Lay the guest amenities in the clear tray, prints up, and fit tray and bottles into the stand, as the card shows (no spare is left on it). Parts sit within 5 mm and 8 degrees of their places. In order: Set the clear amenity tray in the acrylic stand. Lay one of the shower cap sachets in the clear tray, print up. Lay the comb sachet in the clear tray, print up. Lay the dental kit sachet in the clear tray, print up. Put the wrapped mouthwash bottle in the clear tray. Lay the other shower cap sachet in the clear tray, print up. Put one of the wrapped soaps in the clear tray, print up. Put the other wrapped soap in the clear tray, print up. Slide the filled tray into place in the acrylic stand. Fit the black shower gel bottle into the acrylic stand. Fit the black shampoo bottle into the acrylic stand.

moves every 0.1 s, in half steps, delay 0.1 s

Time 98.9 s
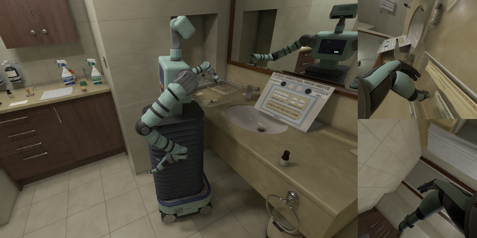C530 R448702458418534546458518411081t513490603i518589604m503590605e449624447 L589653675541589519451504587038t513487605i518435605m503436605e503619648

hold
hold
hold
L500512498
L500530498500498500500
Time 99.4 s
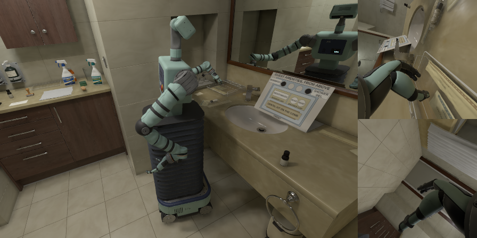C530 R448702458418534546458518411081t513490603i518589604m503590605e449624447 L589653675541589519451504587038t513487605i518435605m503436605e503619647

L502544499500496500500
L502550499500496500500
L502544499
L502534500500498500500
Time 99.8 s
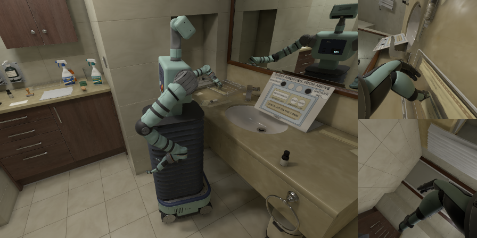C530 R448702458418534546458518411081t513490603i518589604m503590605e449624447 L589663675541589519449505586038t513487605i518435605m503436605e505623645

L500524498
L499514498
L497506497500504500500
L495498495500508498500
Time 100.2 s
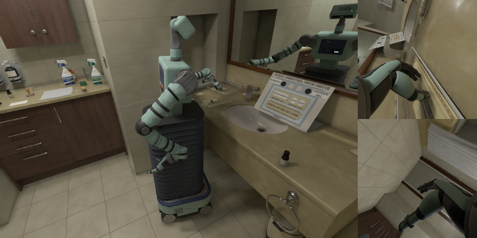C530 R448702458418534546458518411081t513490603i518589604m503590605e449624447 L590669675541589519449505586038t513487605i518435605m503436605e506624643

L497488495
L499476498
L499452498
L500432498501500502500
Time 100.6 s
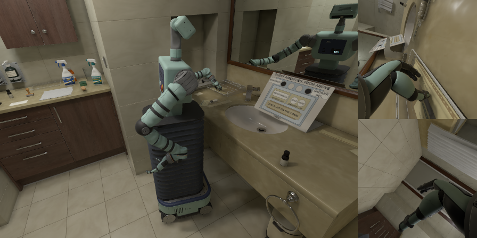C530 R448702458418534546458518411081t513490603i518589604m503590605e449624447 L589667675542589518452505587038t513487605i518435605m503436605e506624644

L500432498
L500444498
L500466498
hold
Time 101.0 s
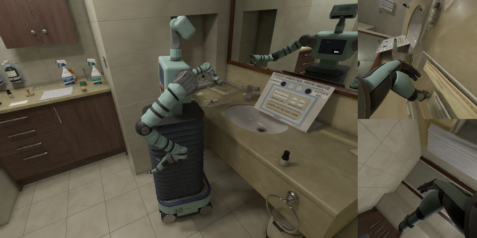C530 R448702458418534546458518411081t513490603i518589604m503590605e449624447 L589654675541589519452504587038t513487605i518435605m503436605e503620647

hold
hold
L500496498
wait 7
R500496498 L500494498
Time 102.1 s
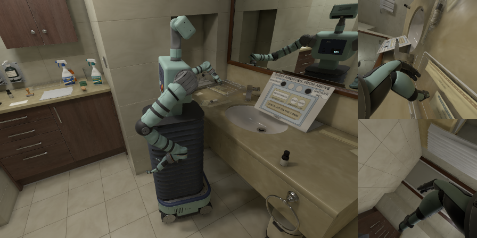C530 R448702458418534546458518411081t513490603i518589604m503590605e449624447 L589653675541589519452504587038t513487605i518435605m503436605e503619648

R500486498e498490501 L500480498e495482503
R500470498e495476503 L500462498500498498500e493462502
R500456500e493464504 L499450498e496448501
R500452500e490458506 L497448497e498446500
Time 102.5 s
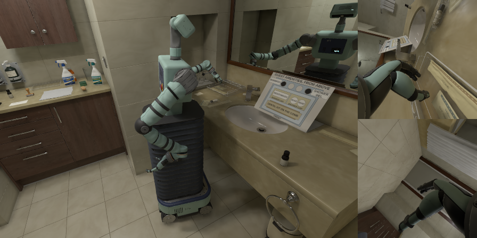C530 R448698458418534546458518411081t513490603i518589604m503590605e448621447 L589649675542589519451504587038t513487605i518435605m503436605e503615648

R500452498e490460508 L499452498e502448499
R500458498e495462505 L500460498e505452497
R500472498e500472498 L502476499e505462495
R500488498
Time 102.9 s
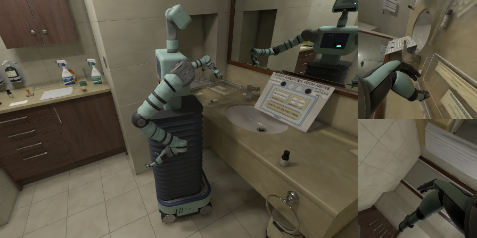C530 R448688458418534546458518411081t513490603i518589604m503590605e447612449 L589638675542589519451505587038t513487605i518435605m503436605e502604648

hold
L500498498
hold
hold
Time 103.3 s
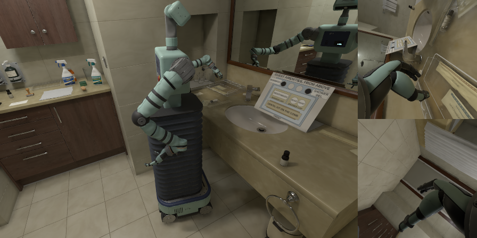C530 R448687458418534546458518411081t513490603i518589604m503590605e447611448 L589638675542589519451505587038t513487605i518435605m503436605e503602647

Lt500496500i500504500m500504500
Lt500495499i500502500m500501500
Lt500498500i500501500
Lt500498500i500501500m501500500
